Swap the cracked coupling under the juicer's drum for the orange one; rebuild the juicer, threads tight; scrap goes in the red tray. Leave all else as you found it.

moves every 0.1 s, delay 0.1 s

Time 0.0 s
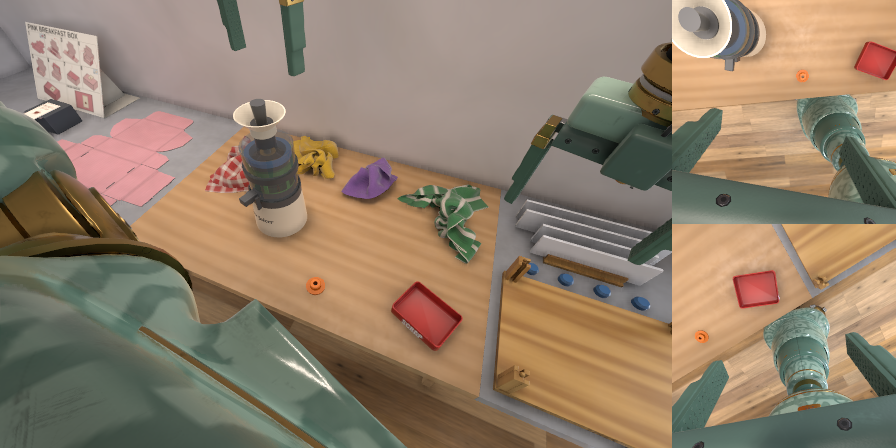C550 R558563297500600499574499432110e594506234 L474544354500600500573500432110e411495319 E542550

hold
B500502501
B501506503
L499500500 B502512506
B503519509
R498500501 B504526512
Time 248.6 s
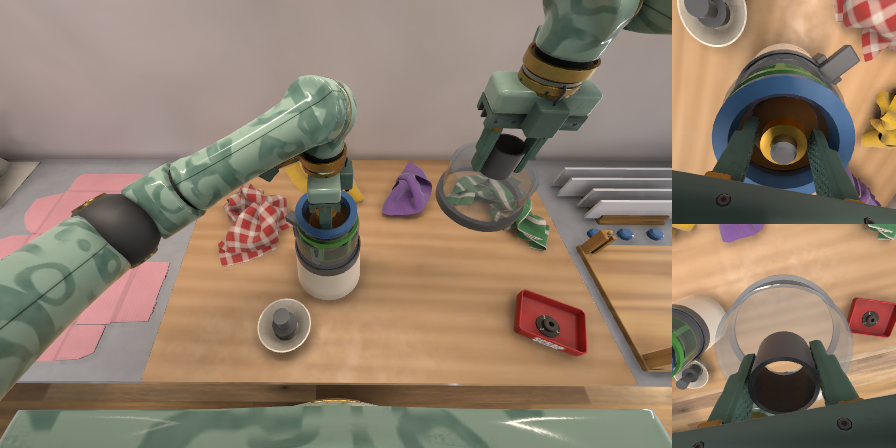C555 R556580329500600501600500494047e612518282 L493612330501600500497500600046e430577300 E500554

L502511500499475500500
L502512500499470500500
L501512500500465500500
L500512500500463500500e498502498
L500512499500472500500e499505497
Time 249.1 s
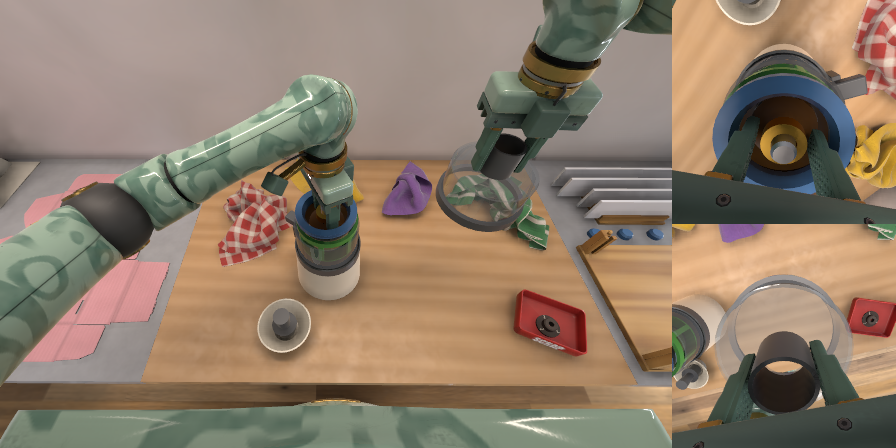C555 R556580329500600501600500494047e612518282 L493612330500600500453500588046e429574302 E500554

hold
hold
hold
L499506499499498501510
L499501499499498501503
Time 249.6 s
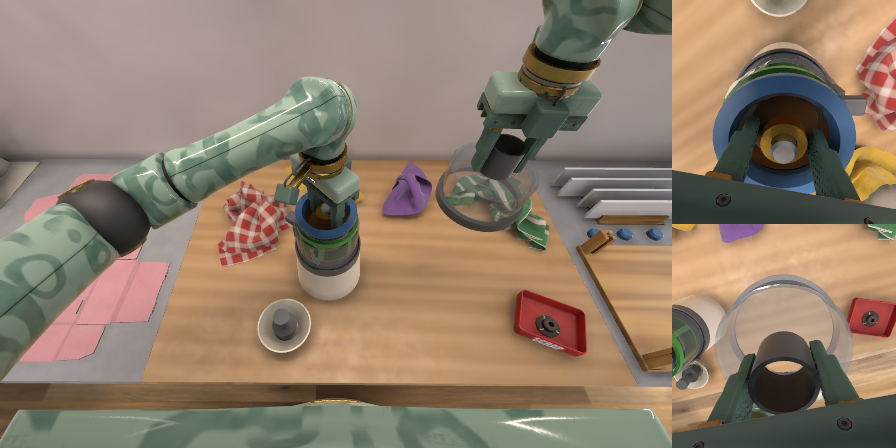C555 R556580329500600501600500494047e612518282 L493613330501600501434500575045e428574302 E500554

L501491501500499500500
L502485500
L501489499
hold
hold
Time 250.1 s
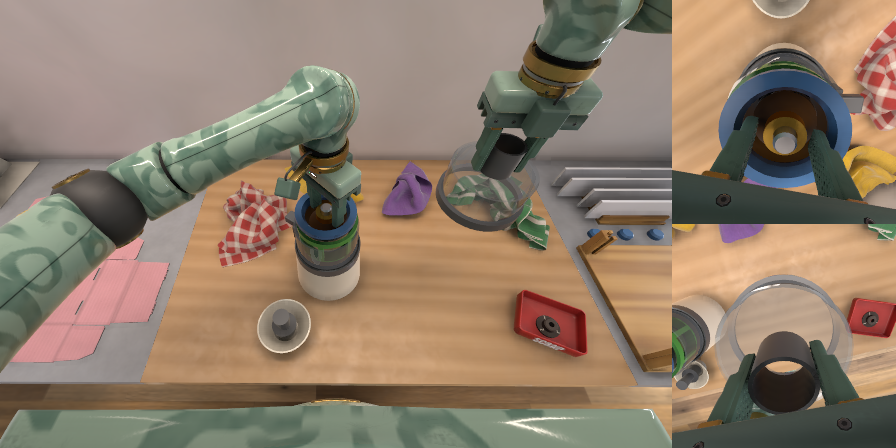C555 R556580328500600501600500494047e612518282 L493609330500600500433500574048e428571303 E500554

L500500500500500500483
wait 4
L500499499500500500490
hold
hold
L499500500
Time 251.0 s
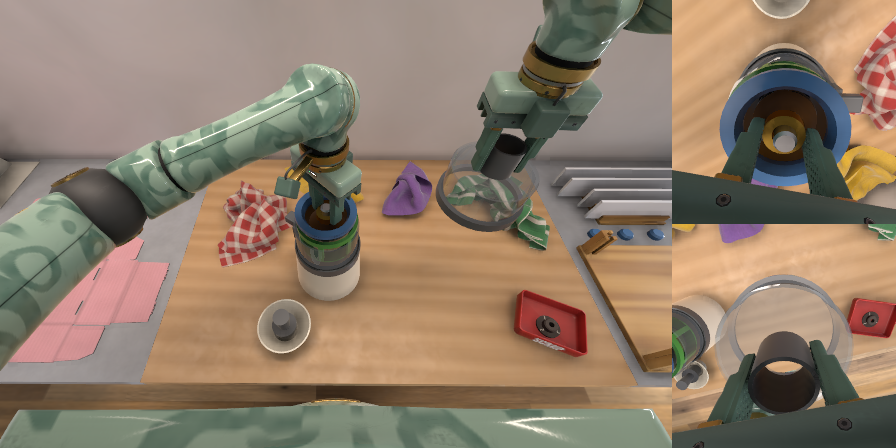C555 R556580328500600500600500494047e612518281 L493609329500600500433500574037e428570303 E500554

L499500500500500500510
L500500500500500500509
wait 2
L500499499
L499495499
L498492499
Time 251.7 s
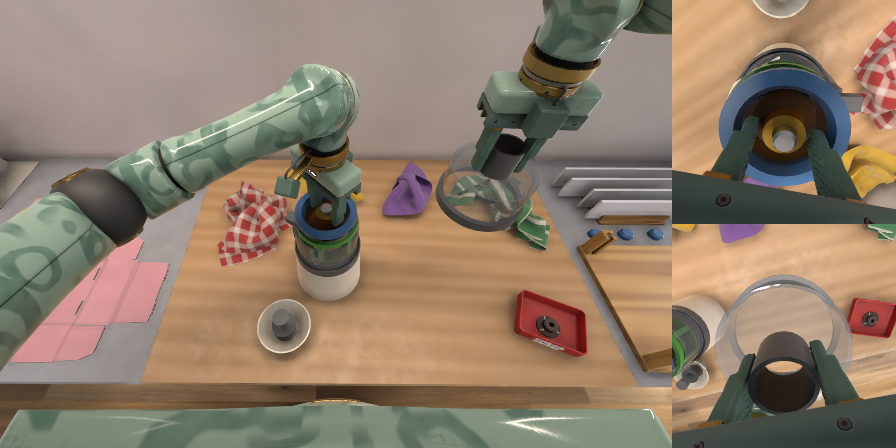C555 R556580328500600500600500494047e612518281 L493609330500600500433500574046e428570303 E500554

L498494499
hold
hold
L500500500500500500460
L500500500500500500460
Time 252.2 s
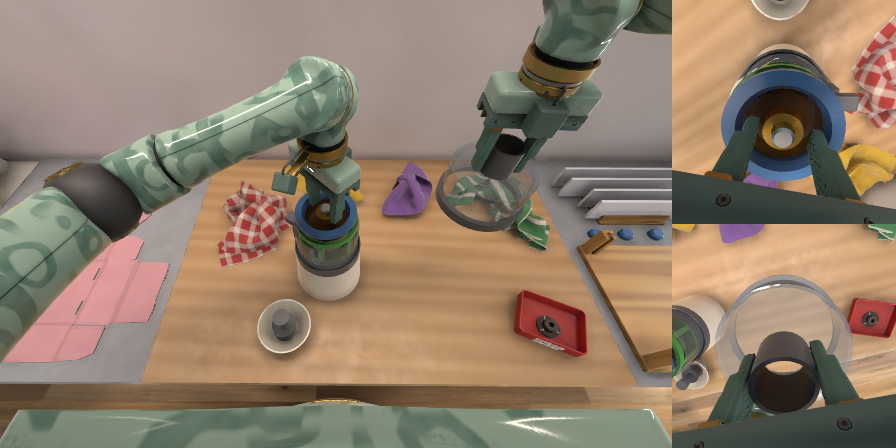C555 R556580328500600500600500494047e612518281 L493607330500600500433500574046e428569304 E500554

L500500500500500500460
L499499500500500500481
L499500500
L499502500
L499505500
L499508500
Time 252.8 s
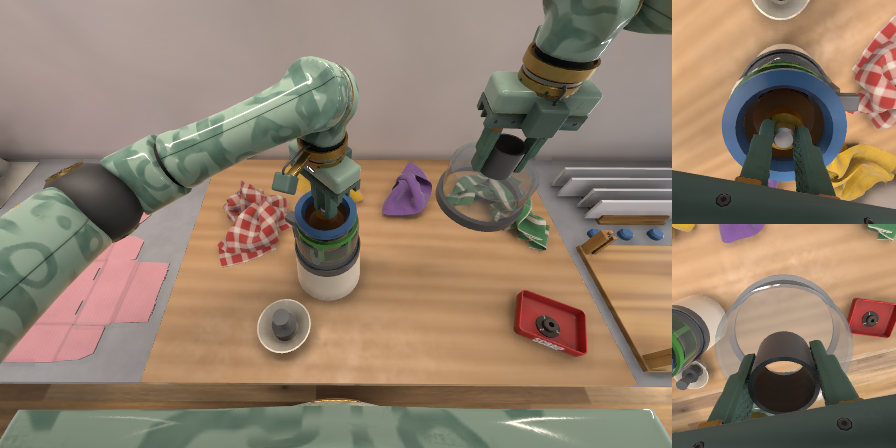C555 R556580328500600501600500494047e612518282 L493607330500600500433500574019e428569304 E500554

L499511500
L499514500
L499516500500499500500
L499516500500494501500
L499516500499488501500
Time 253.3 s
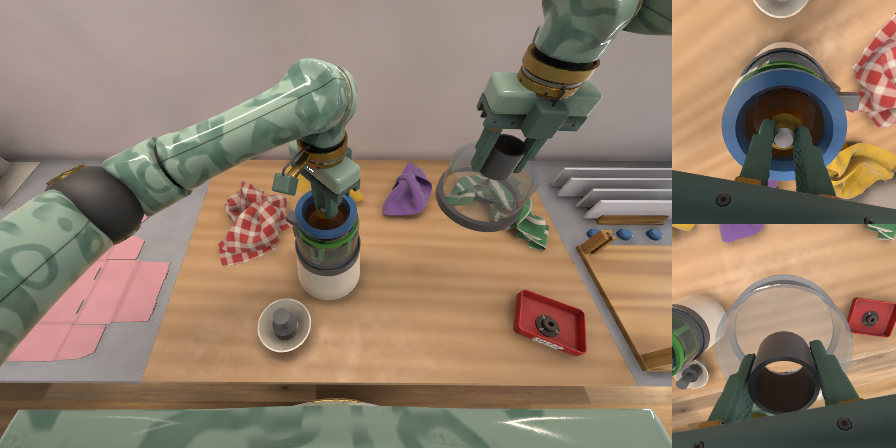C554 R556580329500600501600500494047e612518282 L493608330501600501432500574020e428570304 E500554

L499515500499483501500
L499514500499479500500e500507497
L499514500500475500500
L500514500500471500500
L500514500500465500500
